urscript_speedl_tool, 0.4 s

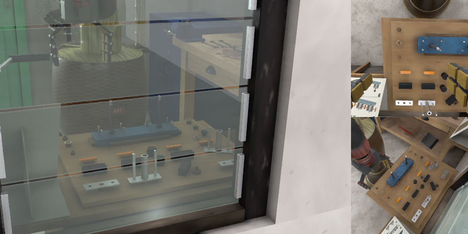R -257 318 1299, 0 100 0, 89 0 45, 132. Base. Camera 596, 1 34 94, 100 -2 0

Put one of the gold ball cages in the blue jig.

speedl(in_tool([0.041, -0.048, 0.109, 0.00, 0.00, 0.00]), a=5)
rq_move(77)
set_base([0.000, 0.000, 0.000])
